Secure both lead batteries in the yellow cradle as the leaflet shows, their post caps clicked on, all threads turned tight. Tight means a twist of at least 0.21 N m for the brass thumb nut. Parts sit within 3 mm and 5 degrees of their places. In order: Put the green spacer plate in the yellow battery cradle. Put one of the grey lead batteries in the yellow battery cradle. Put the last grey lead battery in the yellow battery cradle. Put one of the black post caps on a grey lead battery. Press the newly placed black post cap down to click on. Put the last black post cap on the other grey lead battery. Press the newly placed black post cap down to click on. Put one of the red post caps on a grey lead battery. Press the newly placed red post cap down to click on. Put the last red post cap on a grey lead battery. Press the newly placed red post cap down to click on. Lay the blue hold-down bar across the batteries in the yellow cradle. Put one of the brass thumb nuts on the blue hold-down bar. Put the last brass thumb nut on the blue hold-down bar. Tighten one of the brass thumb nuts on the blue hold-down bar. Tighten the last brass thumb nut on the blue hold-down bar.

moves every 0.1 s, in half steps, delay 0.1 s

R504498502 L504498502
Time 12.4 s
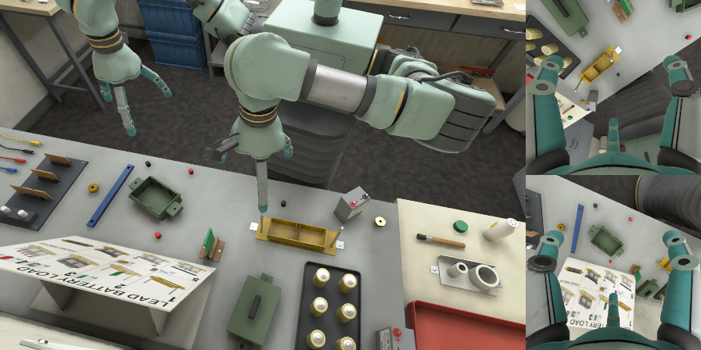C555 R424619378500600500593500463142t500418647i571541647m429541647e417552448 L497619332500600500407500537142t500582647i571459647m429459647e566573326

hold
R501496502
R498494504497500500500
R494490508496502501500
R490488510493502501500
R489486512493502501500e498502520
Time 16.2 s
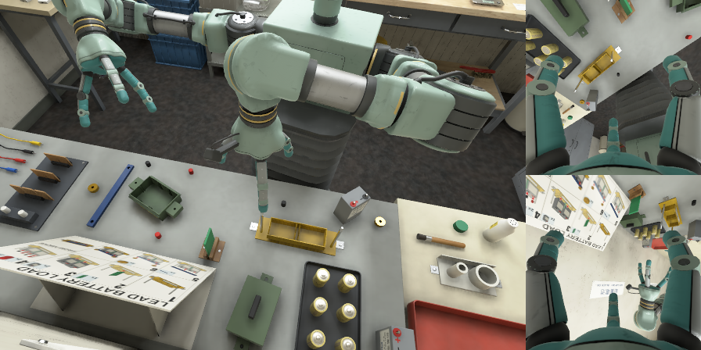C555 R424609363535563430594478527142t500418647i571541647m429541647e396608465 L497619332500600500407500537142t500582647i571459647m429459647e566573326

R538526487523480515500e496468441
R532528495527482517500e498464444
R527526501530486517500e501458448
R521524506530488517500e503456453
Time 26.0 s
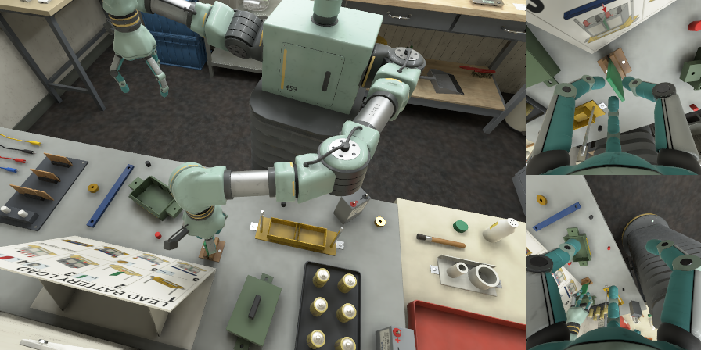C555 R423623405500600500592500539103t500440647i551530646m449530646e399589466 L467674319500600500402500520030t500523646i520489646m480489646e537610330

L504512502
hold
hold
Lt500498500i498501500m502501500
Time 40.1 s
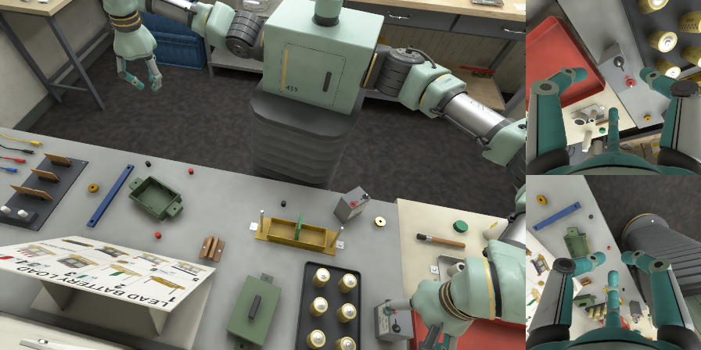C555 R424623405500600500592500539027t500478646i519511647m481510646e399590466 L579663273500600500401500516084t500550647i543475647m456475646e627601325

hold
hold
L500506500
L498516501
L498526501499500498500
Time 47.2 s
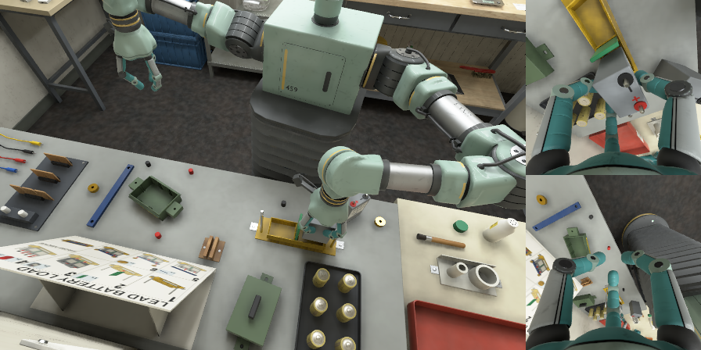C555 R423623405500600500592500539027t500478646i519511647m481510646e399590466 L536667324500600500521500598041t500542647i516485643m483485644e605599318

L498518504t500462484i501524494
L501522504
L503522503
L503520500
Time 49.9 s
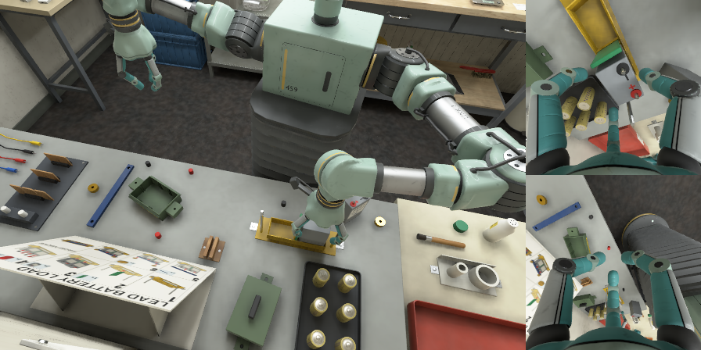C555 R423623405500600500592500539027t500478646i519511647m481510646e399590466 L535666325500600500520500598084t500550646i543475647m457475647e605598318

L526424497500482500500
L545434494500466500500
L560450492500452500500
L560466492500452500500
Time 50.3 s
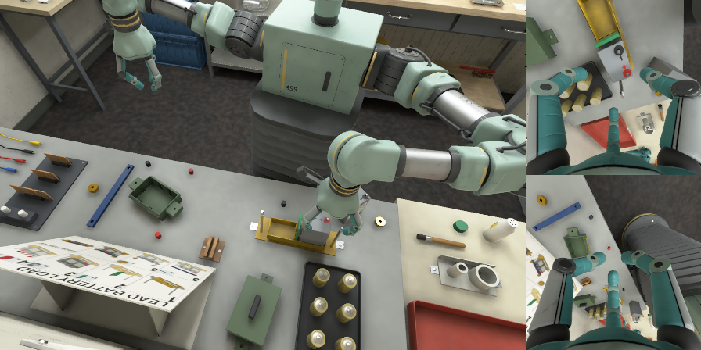C555 R423623405500600500592500539027t500478646i519511647m481510646e399590466 L542654324500600500501500600084t500550646i543475647m456475647e613592321

L549476493500462500500
L526486497500478500500
hold
hold
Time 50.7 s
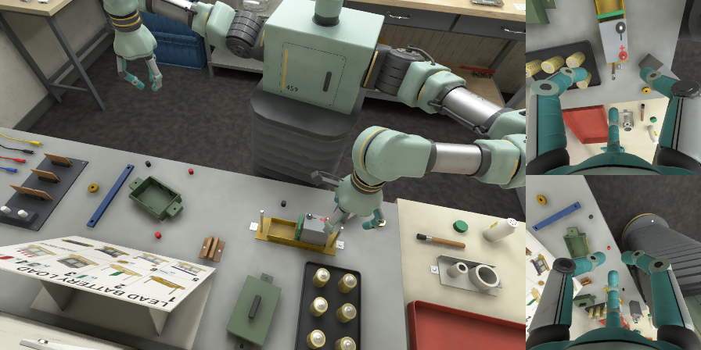C555 R424623405500600500592500539027t500478646i519511647m481510646e399590466 L548652323500600500484500599084t500550646i543475647m456475647e619591323

L501498502
hold
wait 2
L504498502
hold
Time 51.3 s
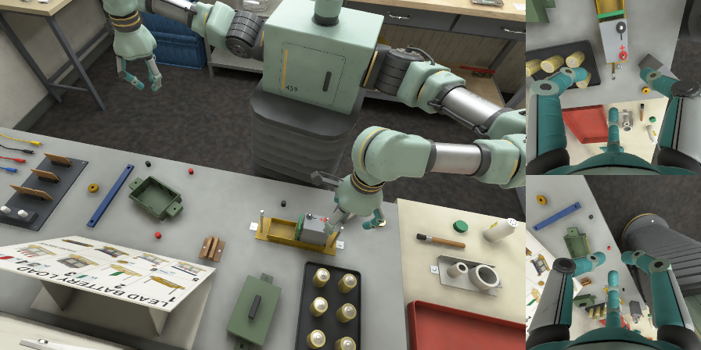C555 R423623405500600500592500539027t500478646i519511647m481510646e399590466 L548652323500600500484500599084t500550646i543475647m456475647e619591323

L503498500
L503498500
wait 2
B497497504
B488489515
B476478530
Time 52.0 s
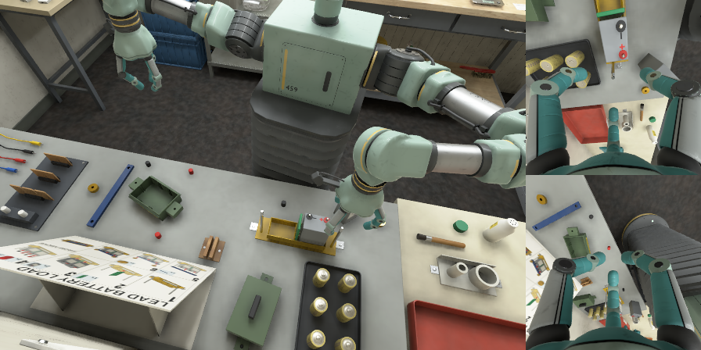C555 R423623405500600500592500539027t500478646i519511647m481510646e399590466 L549652323500600500483500599084t500550646i543475647m456475647e619591324

B467468541
B463464545
B465466542
B473474533
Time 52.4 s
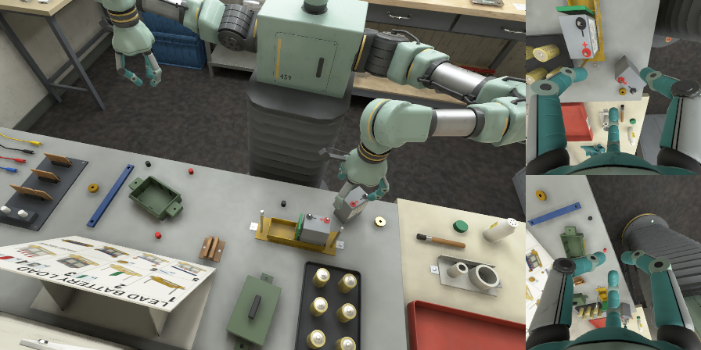C555 R420623412500600499586500551027t500478646i519511647m481510646e387590467 L555651347500600499470501595084t500550646i543475647m456475647e625591356

B486486519
hold
hold
hold
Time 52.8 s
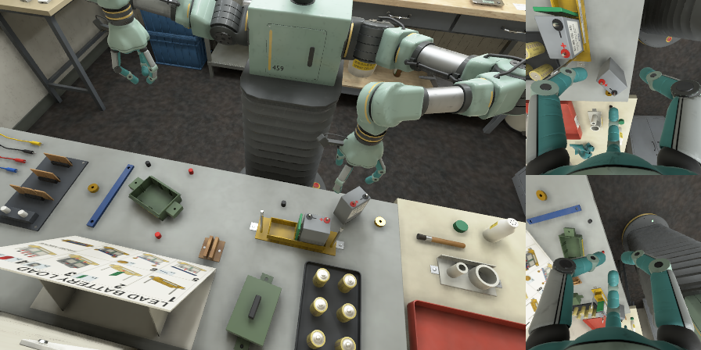C555 R419623410500600500584500554027t500478646i519511647m481510646e385589465 L557652350500600500467500594084t500550646i543475647m456475647e626592364

hold
hold
hold
hold
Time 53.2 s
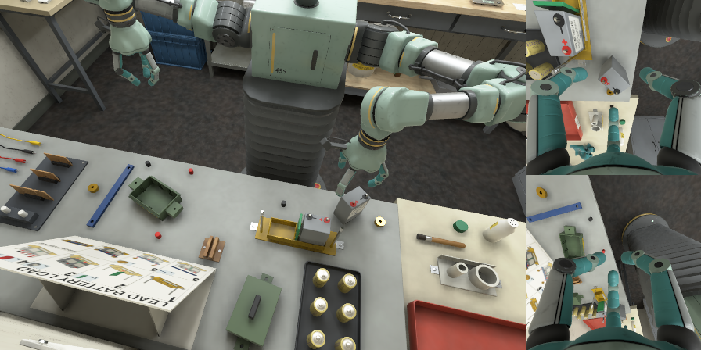C555 R419623411500600500584500554027t500478646i519511647m481510646e385590466 L556651351500600500467500594084t500550646i543475647m456475647e626591363

hold
hold
R504496499
hold
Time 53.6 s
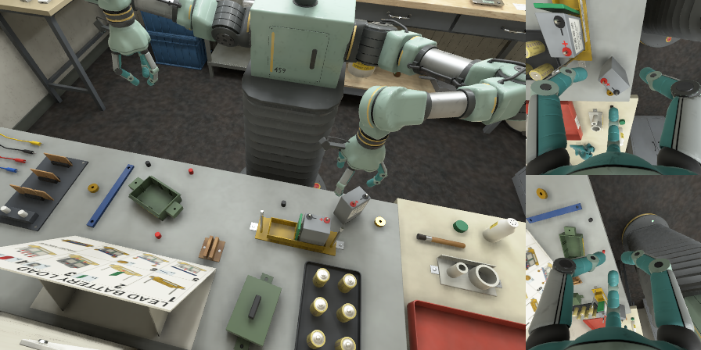C555 R419623410500600500584500554027t500478646i519511647m481510646e385590466 L556652350500600500467500594084t500550646i543475647m456475647e625591363

L505498503500498500500
R501498504 L522508495500488500500
L543520486500478500500
L560536479500470500500
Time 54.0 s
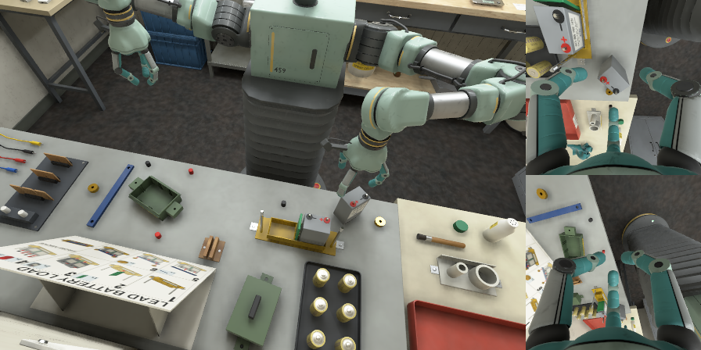C555 R419623411500600500584500554027t500478646i519511647m481510646e385590466 L560653349500600500461500592084t500550646i543475647m456475647e628593365

L563544479500470500500
L547546488500478500500
L523538497
L506522501
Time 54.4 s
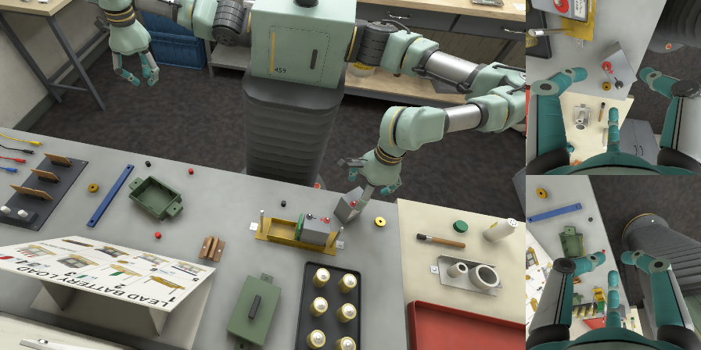C555 R419623410500600500584500554027t500478646i519511647m481510646e385590466 L568661346500600500448500585084t500550646i543475647m456475647e634597368

hold
hold
hold
hold
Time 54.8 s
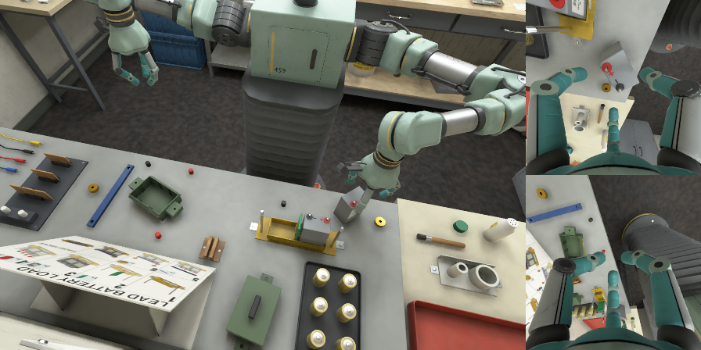C555 R419623410500600500584500554027t500478646i519511647m481510646e385590466 L568663346500600500448500585084t500550646i543475647m456475647e635599368

hold
hold
L501498502
hold
hold
L501498502
hold
L500498503
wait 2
L501498502
L501500502
L498508504
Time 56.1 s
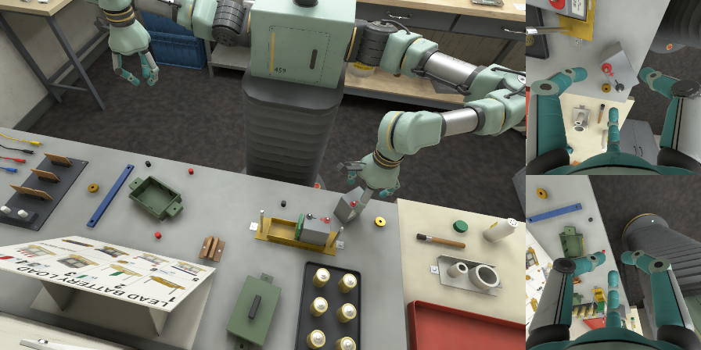C555 R419623410500600500584500554027t500478646i519511647m481510646e385590466 L568663346500600500448500585084t500550646i543475647m456475647e635599368

L495516507498498501500
L495526507
L497530505
L500534503
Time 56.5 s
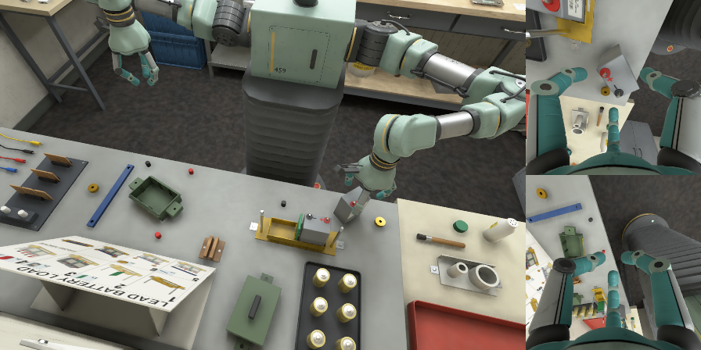C555 R419623410500600500584500554027t500478646i519511647m481510646e385590466 L567667347500600500447500585084t500550646i543475647m456475647e634602367

L500536503
L503536503
L503532503
L501526502
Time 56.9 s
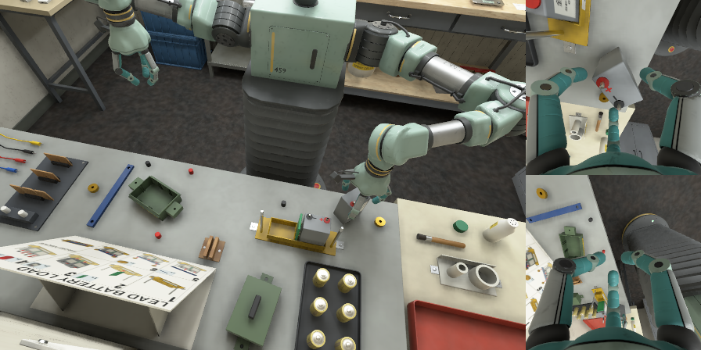C555 R419623410500600500584500554027t500478646i519511647m481510646e385590466 L567674347500600500447500585084t500550646i543475647m456475647e634605367

L501520502
L501512502
hold
hold
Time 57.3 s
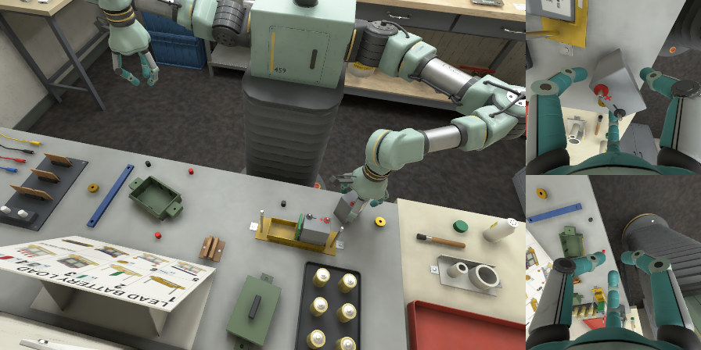C555 R419623410500600500584500554027t500478646i519511647m481510646e385590466 L567677347500600500447500585084t500550646i543475647m456475647e634607366

Lt500495500i496502500m505502500
hold
Lt500495500i496502500
Lt500495500i496503500m504503500
Lt500495500i496503500m504503500
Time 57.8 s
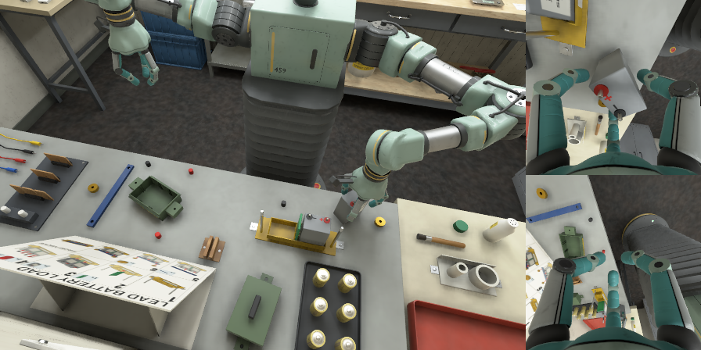C555 R419623410500600500584500554027t500478646i519511647m481510646e385590466 L567677347500600500447500585076t500546646i540477647m460477647e634607366

Lt500495500i496503500m504503500
Lt500495500i495502500m504502500
Lt500495500i495502500m504502500
Lt500499500i499501500m501501500
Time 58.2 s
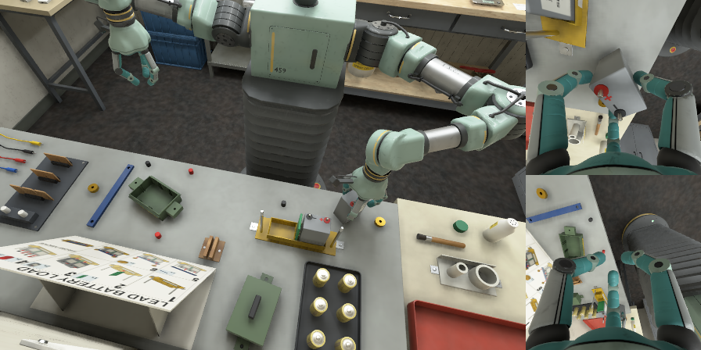C555 R419623410500600500584500554027t500478646i519511647m481510646e385590466 L567677347500600500447500585065t500540647i535479647m465479647e634607366

Lt500488497i486509496m515509496
Lt500477493i474517489m527517489
Lt500470489i467521483m533521483
Lt500470488i476520487m523520487
Lt500464486i484521490m515521490
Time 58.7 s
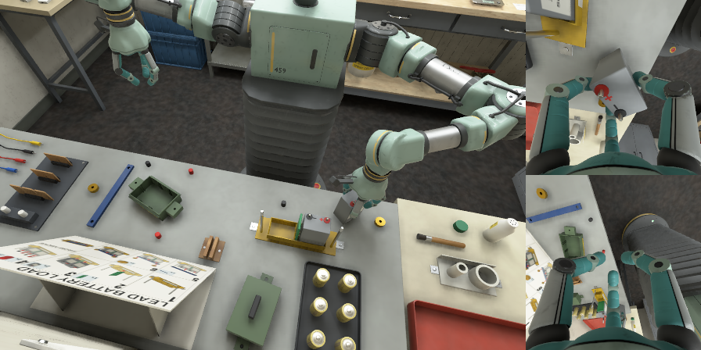C555 R419623410500600500584500554027t500478646i519511647m481510646e385590466 L567678347500600500447500585045t500539646i519482643m481482643e634607366

L501496502500500500500t500467488i492522493m509522493
Li493523493m508523493
hold
Lt500467487i494524492m506524492
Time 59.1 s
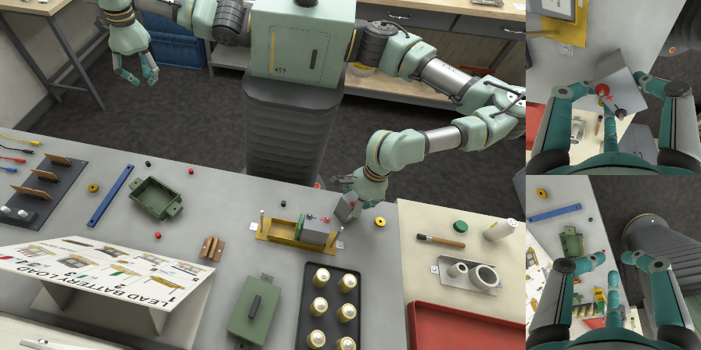C555 R419623410500600500584500554027t500478646i519511647m481510646e385590466 L567677346500600500447500585041t500540647i515483643m485483643e634607366

L501492504
L501468504i495524492m504524492
L500442503500498500500i496524493m503524493
L494414499498494501500i498524493m503524493
L490400500500486500500t500465486i499525493m502525493
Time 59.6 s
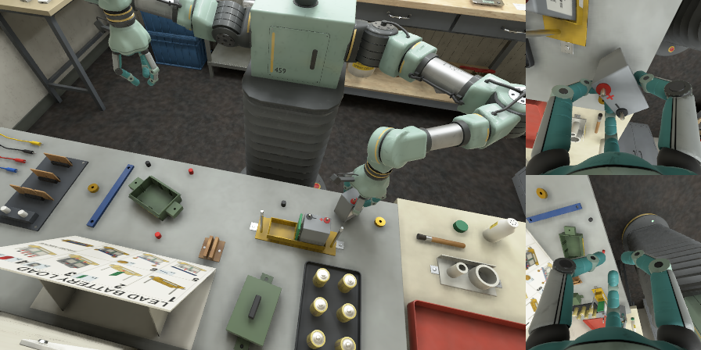C555 R419623410500600500584500554027t500478646i519511647m481510646e385590466 L567673347500600500447500585041t500541647i516484643m484484643e634605367

L480394498500474500500t500465487i482517487m518517487
L471398496500460500500
L455416493500446500500
L447436492500434500500i486519488m513518489
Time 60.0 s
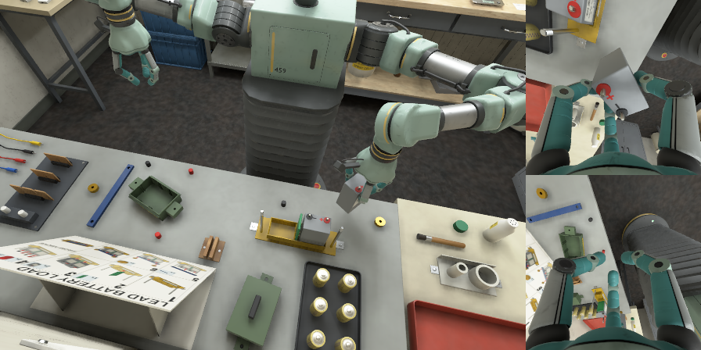C555 R419623410500600500584500554027t500478646i519511647m481510646e385590466 L564656346500600500435500576038t500540647i513483642m487484642e631596366

L443456490500426500500i490519490m510519490
L443466490500424500500
L444472492500424500500
L444472492501424502500i491520490m509520490
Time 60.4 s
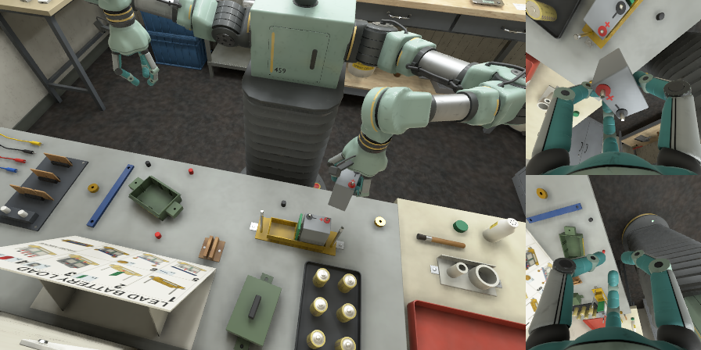C555 R419623410500600500584500554027t500478646i519511647m481510646e385590466 L552647343500600500406501534037t500540647i511483641m489483641e619592360

L444472492498424501500
L444472492498424501500
L444472492498426501500i491521491m509521491
L446472490500424500500
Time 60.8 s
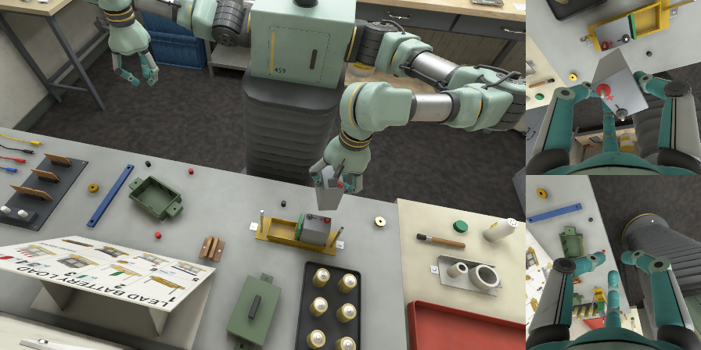C555 R419623410500600500584500554027t500478646i519511647m481510646e385590466 L542643342500600500400500492037t500540647i511483641m489483641e611591356

L446472490500424500500
L446472490500424500500i492521491m508521491
L444472492498426501500
L444472492498426501500
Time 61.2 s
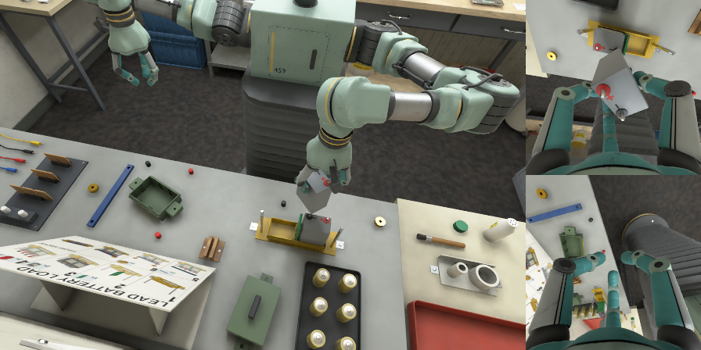C555 R419623410500600500584500554027t500478646i519511647m481510646e385590466 L530639339501600500419501441037t500540647i511483641m489483641e597590353

L444472492498424501500i493522491m507521491
L446478490498424501500
L448498491498428501500
L457530494498438501500
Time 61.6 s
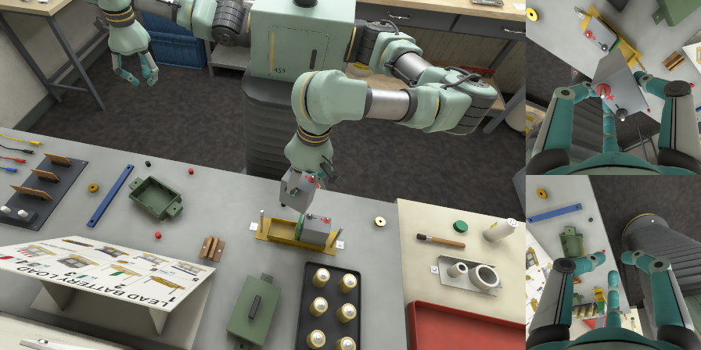C555 R419623410500600500584500554027t500478646i519511647m481510646e385590466 L521635337501600500451500413037t500540647i511484641m489484641e588589352

L473570496498460501500i494522492m506522492e473566486
L490598500498482501500
L501612502
L504604502
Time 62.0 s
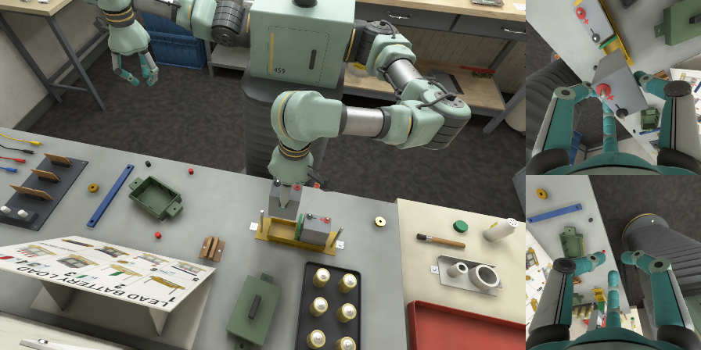C555 R419623410500600500584500554027t500478646i519511647m481510646e385590466 L514647336500600500478500402037t500540647i511484641m489484641e582600349

L504582502500500500500
L503556503i495522492m505522492
L503526503
hold
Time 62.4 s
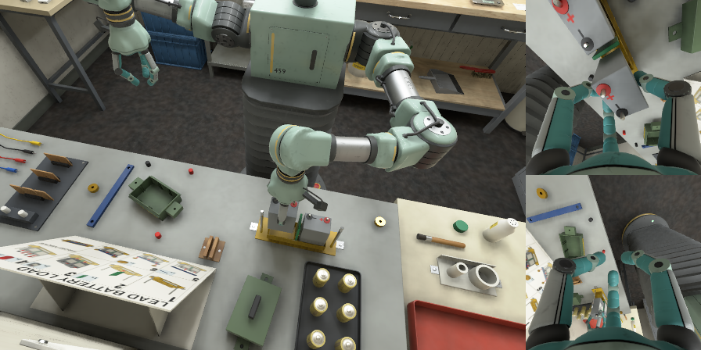C555 R419623410500600500584500554027t500478646i519511647m481510646e385590466 L514666336501600500479501402037t500540647i511484641m489484641e583613348

hold
Lt500465486i496523492m504522492
hold
L503492503498500501500
Li497523493m503523493
hold
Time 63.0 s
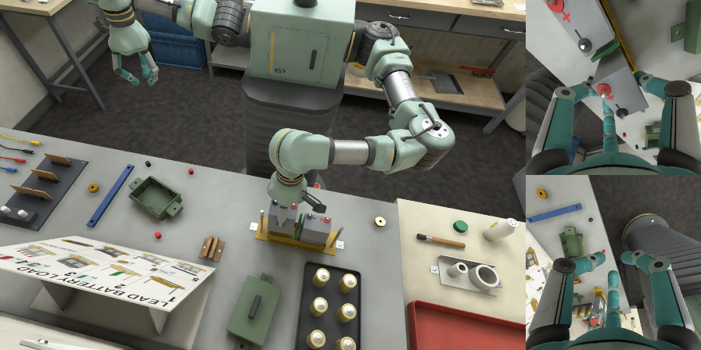C555 R419623410500600500584500554027t500478646i519511647m481510646e385590466 L514666336500600500479500402037t500540647i511484641m489484641e583613348

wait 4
L503492503i498524493m502523493
hold
hold
hold
L504492502i499524493m501523494
hold
hold
hold
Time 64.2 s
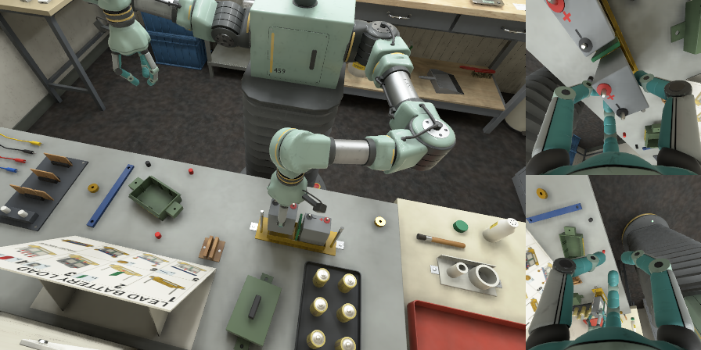C555 R419623410500600500584500554027t500478646i519511647m481510646e385590466 L515666336500600500479500402037t500541647i512485642m488485642e584613348

L506496501m500523494
L510502500498500501500
L512508498
L510512500
L506518501
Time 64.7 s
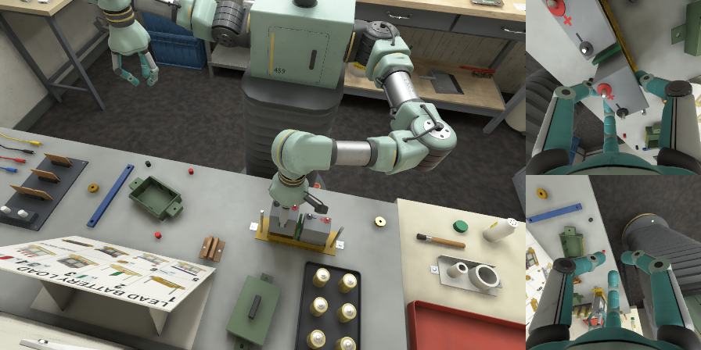C555 R419623410500600500584500554027t500478646i519511647m481510646e385590466 L516668336500600500479500402037t500541647i512485642m488485642e585614348

L503522500498500501500
L501522502
L501520502
L503516503
